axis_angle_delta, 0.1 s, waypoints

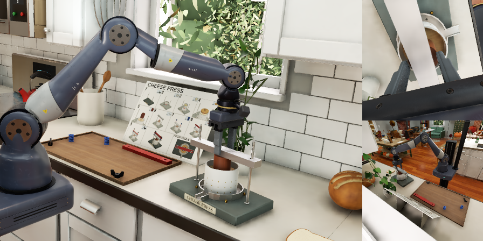R 484 -394 174, 0 0 -100, -99 15 0, 49. Base. Camera -509 -985 539, 77 59 -24, 62 -78 7

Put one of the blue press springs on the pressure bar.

position: 0.3 2.8 3.0; rotation: -0.64 -0.16 0.75 0.3
base: 0.0 0.0 0.0
